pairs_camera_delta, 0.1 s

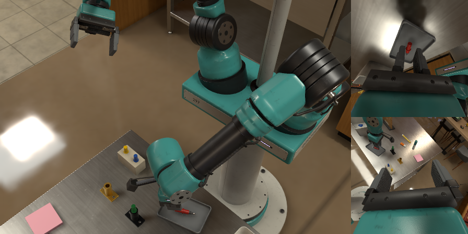R -215 -190 1090, 1 95 -31, -89 -14 -44, 94. L -1 225 1107, 11 67 74, 15 -74 65, 22. Camera 1043, 1 -66 -75

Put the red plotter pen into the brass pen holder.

R: position x=+0 y=+0 z=+0 | L: position x=+0 y=+2 z=+3 rotation rx=+0.0 ry=+0.1 rz=+0.2
